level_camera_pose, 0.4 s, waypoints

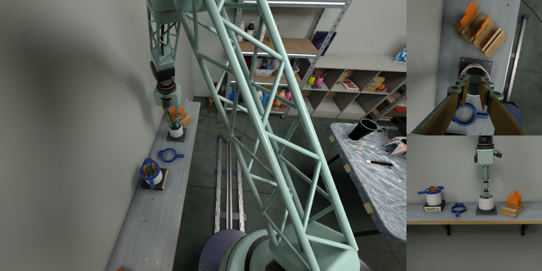R -177 684 643, 0 100 0, 100 0 -10, 25. Camera 802, 0 78 62, 100 0 0
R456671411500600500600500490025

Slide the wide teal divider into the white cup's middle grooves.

R456671411500600500600500491044
